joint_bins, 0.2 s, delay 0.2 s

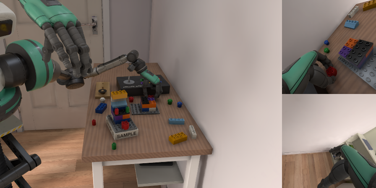R joints 141 16 -76 75 -95 103 -122, 536 -2 385, 0 0 -100, 100 0 0, 96, tips 15 -12 123, 21 106 124, 4 106 125, -13 107 122, -28 104 102. L joints -10 52 57 101 61 -80 -5, 401 630 22, 0 0 -100, -95 -32 0, 27, tips 15 -24 125, 24 -66 127, 6 -67 125, -10 -40 66, -21 -39 59. Torso joints 132. Base. Camera 905 -316 537, -46 78 -43, 85 53 4

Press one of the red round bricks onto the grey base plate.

128 128 128 128 128 128 128 255 128 128 128 128 128 128 128 128 128 128 128 128 128 128 128 128 128 128 128 128 128 128 24 130 107 120 127 139 125 127 135 124 129 128 126 128 128 126 128 128 128 128
